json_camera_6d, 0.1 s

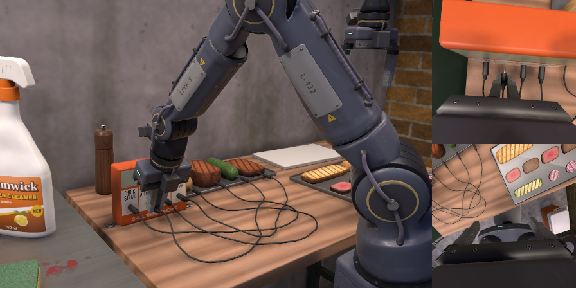R 351 -146 933, -2 97 25, 95 -6 30, 110. L -136 136 888, -25 81 54, 81 -13 57, 12. Camera 412, 2 -97 -25
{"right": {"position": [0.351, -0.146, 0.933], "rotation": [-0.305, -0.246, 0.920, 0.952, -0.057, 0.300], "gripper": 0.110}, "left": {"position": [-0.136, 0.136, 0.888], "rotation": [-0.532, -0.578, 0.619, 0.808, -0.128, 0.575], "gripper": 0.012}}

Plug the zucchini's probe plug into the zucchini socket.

{"right": {"position": [0.351, -0.146, 0.933], "rotation": [-0.305, -0.247, 0.920, 0.952, -0.056, 0.300], "gripper": 0.110}, "left": {"position": [-0.140, 0.135, 0.893], "rotation": [-0.532, -0.578, 0.619, 0.808, -0.128, 0.575], "gripper": 0.000}}
